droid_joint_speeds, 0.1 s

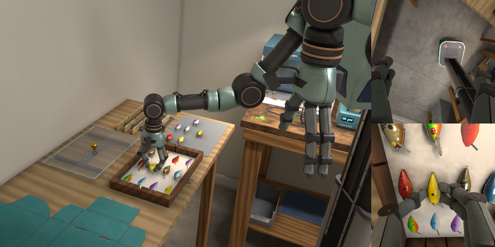R joints 26 1 57 1 -83 -155, 548 -246 23, 0 0 -100, -90 43 1, 18, tips 0 -19 146, 12 16 146, -12 17 147. L joints 12 117 140 -63 78 -46, 314 327 461, 0 0 -100, 0 -100 0, 126, tips 0 75 145, 12 -74 147, -12 -74 147. Torso joints 934. Base. Camera 576 833 763, -11 -88 -46, -99 9 7

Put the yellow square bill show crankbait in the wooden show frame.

[0.00, 0.00, 0.00, 0.00, 0.00, 0.00, 0.82, 0.000, -0.018, 0.002, 0.000, 0.015, 0.001, 0.000, 0.016, 0.001, 0.01, -0.01, 0.00, 0.00, 0.01, 0.00, 0.00, 0.000, 0.000, 0.000, 0.000, 0.000, 0.000, 0.000, 0.000, 0.000, 0.000, 0.000, 0.000, 0.00]
